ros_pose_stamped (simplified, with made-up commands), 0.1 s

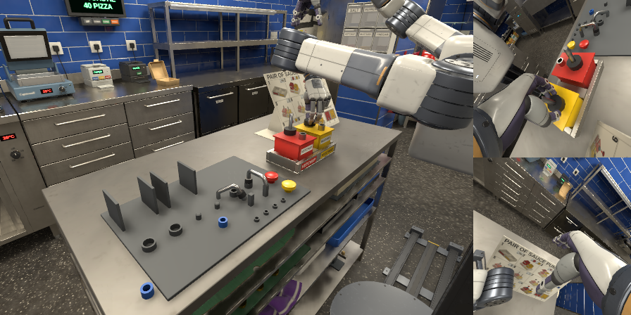R 623 -125 445, 0 0 -100, 100 0 0, 96, tips 15 -12 123, 21 106 124, 4 106 125, -13 107 122, -28 104 102. L 468 7 133, 0 0 -100, 81 -58 0, 33, tips 14 -23 124, 23 -71 125, 6 -70 125, -10 -43 56, -22 -42 51. Base. Camera -23 786 421, 67 -59 -45, -66 -75 0
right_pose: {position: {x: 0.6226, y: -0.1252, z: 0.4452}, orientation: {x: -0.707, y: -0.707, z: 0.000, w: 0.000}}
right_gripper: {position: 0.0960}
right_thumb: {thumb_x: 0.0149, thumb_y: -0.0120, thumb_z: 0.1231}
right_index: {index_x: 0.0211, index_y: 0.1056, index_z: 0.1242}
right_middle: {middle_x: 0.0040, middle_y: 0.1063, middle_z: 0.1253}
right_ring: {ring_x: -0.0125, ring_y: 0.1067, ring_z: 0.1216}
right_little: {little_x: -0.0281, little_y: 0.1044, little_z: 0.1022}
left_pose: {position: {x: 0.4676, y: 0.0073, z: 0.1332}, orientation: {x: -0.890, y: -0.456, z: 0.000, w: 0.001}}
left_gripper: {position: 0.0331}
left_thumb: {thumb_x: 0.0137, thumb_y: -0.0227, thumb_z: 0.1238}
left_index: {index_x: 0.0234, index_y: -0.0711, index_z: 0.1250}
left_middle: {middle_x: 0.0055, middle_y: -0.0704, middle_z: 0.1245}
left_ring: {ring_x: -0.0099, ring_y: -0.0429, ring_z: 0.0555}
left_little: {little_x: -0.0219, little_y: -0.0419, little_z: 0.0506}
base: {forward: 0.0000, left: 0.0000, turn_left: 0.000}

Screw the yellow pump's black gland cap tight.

right_pose: {position: {x: 0.6227, y: -0.1249, z: 0.4450}, orientation: {x: -0.707, y: -0.707, z: 0.000, w: 0.000}}
left_pose: {position: {x: 0.4674, y: 0.0095, z: 0.1312}, orientation: {x: -0.890, y: -0.456, z: -0.001, w: 0.000}}
left_gripper: {position: 0.0286}
left_thumb: {thumb_x: 0.0137, thumb_y: -0.0217, thumb_z: 0.1238}
left_index: {index_x: 0.0234, index_y: -0.0721, index_z: 0.1250}
left_middle: {middle_x: 0.0055, middle_y: -0.0715, middle_z: 0.1245}
left_ring: {ring_x: -0.0100, ring_y: -0.0431, ring_z: 0.0552}
left_little: {little_x: -0.0212, little_y: -0.0410, little_z: 0.0512}
